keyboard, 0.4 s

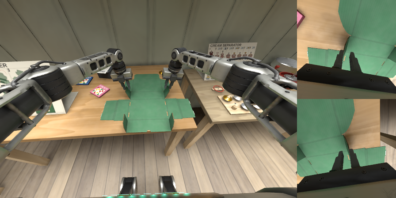R 125 424 486, -12 99 1, 99 12 3, 20. L -140 424 478, 11 99 1, 99 -11 3, 20. Base. Head -2 48. Camera 510, 0 75 67, 100 0 0

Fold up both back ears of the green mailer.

R> a51 f17 s1 j7 x6 L> d51 f18 w1 l8 x6
